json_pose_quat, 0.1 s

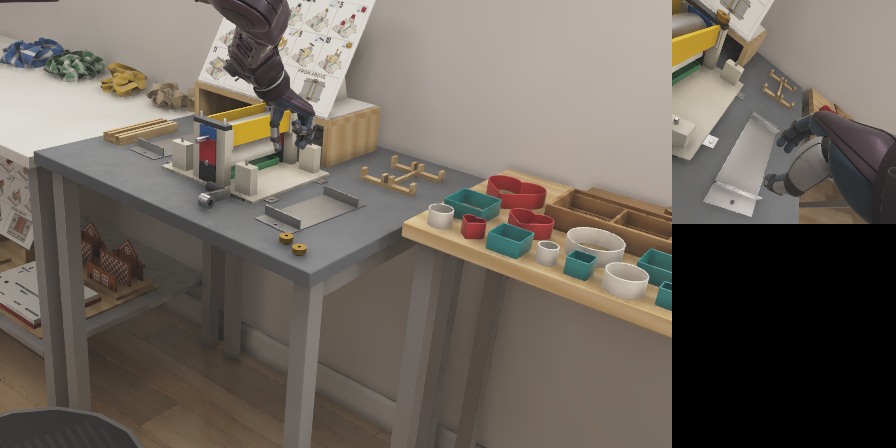R 479 -187 973, -1 -1 -100, 100 1 -1, 36, tips 13 15 104, 20 63 105, 6 64 105, -8 34 55, -18 32 50. Base. Camera -286 -1295 1415, 57 71 -40, 80 -60 8
{"arm": {"position": [0.479, -0.187, 0.973], "rotation": [0.000, 0.703, 0.711, -0.004], "gripper": 0.036, "thumb": [0.013, 0.015, 0.104], "index": [0.020, 0.063, 0.105], "middle": [0.006, 0.064, 0.105], "ring": [-0.008, 0.034, 0.055], "little": [-0.018, 0.032, 0.050]}, "base": [0.000, 0.000, 0.000]}

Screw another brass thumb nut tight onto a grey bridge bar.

{"arm": {"position": [0.464, -0.220, 0.958], "rotation": [-0.002, 0.642, 0.767, 0.000], "index": [0.020, 0.064, 0.105]}, "base": [0.000, 0.000, -0.001]}
